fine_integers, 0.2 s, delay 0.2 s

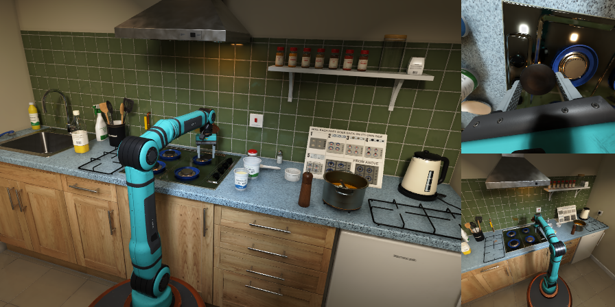R 582 136 125, 0 -1 -100, -64 76 -1, 69. Base. Camera -557 -875 720, 75 56 -36, 60 -80 3
58178,13629,12487,10771,-29475,132,6868,0,0,0

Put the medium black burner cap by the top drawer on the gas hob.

54137,24394,8200,10771,-29495,-43,5868,-2,3,1
